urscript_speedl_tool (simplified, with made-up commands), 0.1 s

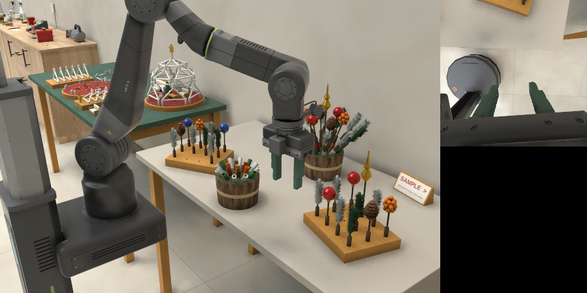R 141 465 908, 2 100 3, 66 1 -75, 51. Base. Camera 756, -1 39 92, 100 3 0

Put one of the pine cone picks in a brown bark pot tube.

speedl(in_tool([0.224, 0.067, 0.048, 0.03, 0.10, -0.28]), a=5)
rq_move(137)
set_base([0.000, 0.000, 0.00])
